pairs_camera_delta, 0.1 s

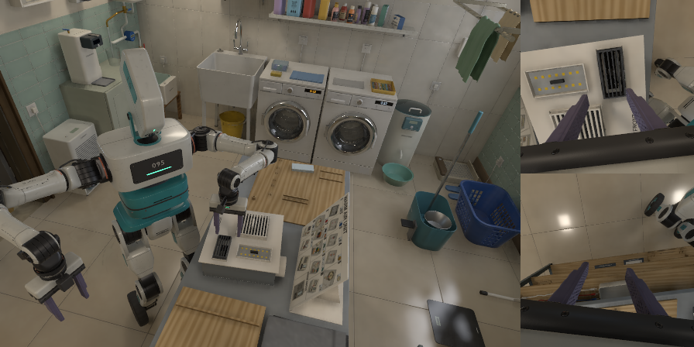R -550 384 942, -6 79 61, 49 -51 71, 71. L -122 222 1234, -7 79 62, -99 -12 4, 72. Base. Camera 1105, 7 -79 -61

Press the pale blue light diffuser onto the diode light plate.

R: position x=+0 y=+0 z=+0 | L: position x=+28 y=-29 z=+36 rotation rx=+0.2 ry=-2.2 rz=-1.8 | base forward=+0 left=+0 turn_left=+0.0
